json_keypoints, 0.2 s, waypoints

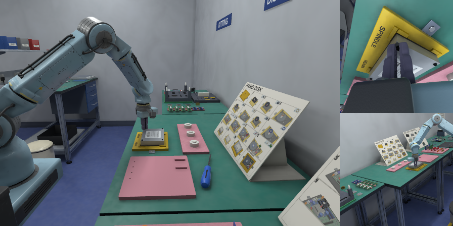R 423 -400 871, 0 0 -100, 70 -71 0, 5. Base. Camera -508 -496 1219, 96 -3 -29, -3 -100 0
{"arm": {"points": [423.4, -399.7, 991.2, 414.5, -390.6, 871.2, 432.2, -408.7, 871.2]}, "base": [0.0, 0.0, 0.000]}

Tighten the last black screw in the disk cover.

{"arm": {"points": [424.3, -399.9, 990.2, 420.8, -390.2, 870.2, 426.5, -409.4, 870.2]}, "base": [-0.6, 0.0, 0.000]}
